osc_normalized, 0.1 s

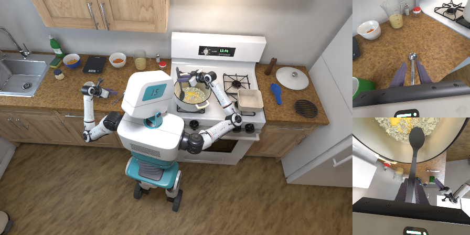R 532 -22 1172, 26 79 -55, -95 31 0, 23. L 391 455 1021, 67 -19 -72, -26 -97 1, 36. Base. Camera -464 -267 2216, 54 14 -83, 29 -96 2

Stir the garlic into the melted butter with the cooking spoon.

[-0.055, -0.128, 0.002, 0.000, 0.000, 0.000, 0.98, -0.006, -0.003, 0.079, 0.007, 0.045, 0.093, 0.44, 0.000, 0.000, 0.000]
